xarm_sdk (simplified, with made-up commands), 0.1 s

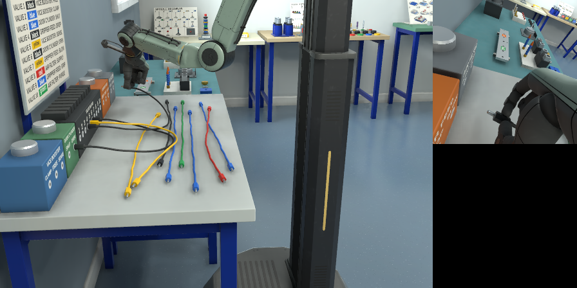R 550 -361 928, 23 -1 -97, -29 -96 -6, 0, tips 21 42 128, 27 68 131, 8 54 76, -14 52 68. Base. Camera 275 1443 1357, -3 -94 -35, -100 4 -1
arm.set_servo_cartesian([550.4, -360.9, 928.3, -176.6, -12.8, -17.3])
arm.set_gripper_position(0)
arm.move_thumb(21.1, 41.6, 128.0)
arm.move_index(26.5, 67.6, 130.6)
arm.move_middle(8.2, 53.9, 76.1)
arm.move_ring(-14.1, 51.9, 67.8)
base.move(0.0, 0.0, 0.0)

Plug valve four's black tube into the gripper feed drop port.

arm.set_servo_cartesian([548.5, -345.3, 925.5, -176.6, -12.8, -8.1])
arm.move_thumb(25.2, 60.9, 118.0)
arm.move_index(27.9, 49.3, 118.7)
arm.move_middle(8.1, 53.5, 76.6)
arm.move_ring(-13.9, 51.5, 68.2)
